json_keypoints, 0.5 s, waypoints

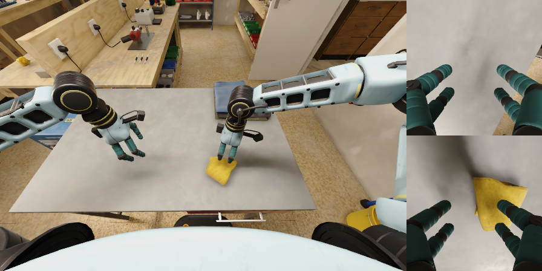R 374 -91 205, -9 4 -99, -94 32 10, 60, tips 19 -38 131, 19 38 131, -19 39 131, -19 -38 131. L 357 229 266, 0 -14 -99, -94 -34 5, 58, tips 19 37 131, 19 -37 131, -19 -37 131, -19 38 131. Base. Head 0 55. Camera 126 1 662, 57 0 -82, 0 -100 0
{"right": {"points": [385.7, -95.4, 324.8, 412.2, -104.1, 201.4, 336.5, -78.1, 209.5], "thumb": [18.7, -38.4, 131.2], "index": [18.6, 38.3, 131.1], "middle": [-18.6, 38.6, 131.3], "ring": [-18.6, -38.3, 131.0]}, "left": {"points": [356.6, 245.8, 384.9, 319.8, 215.5, 268.0, 393.4, 242.3, 264.2], "thumb": [19.0, 37.5, 131.4], "index": [18.6, -37.1, 130.9], "middle": [-18.6, -37.3, 131.4], "ring": [-18.6, 37.6, 131.1]}, "base": [0.0, 0.0, 0.000], "head": [-0.001, 0.959]}

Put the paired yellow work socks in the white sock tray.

{"right": {"points": [336.7, -77.7, 359.8, 378.0, -91.8, 241.0, 301.8, -65.5, 238.7], "thumb": [18.7, -38.7, 131.6], "index": [18.6, 38.1, 131.1], "middle": [-18.6, 38.7, 131.3], "ring": [-18.6, -38.6, 131.1]}, "left": {"points": [356.6, 246.0, 384.7, 320.0, 215.8, 267.8, 393.5, 242.5, 264.0], "thumb": [19.0, 38.0, 130.9], "index": [18.6, -37.7, 130.9], "middle": [-18.6, -37.9, 130.8], "ring": [-18.6, 38.0, 131.0]}, "base": [-0.1, -0.2, 0.000]}
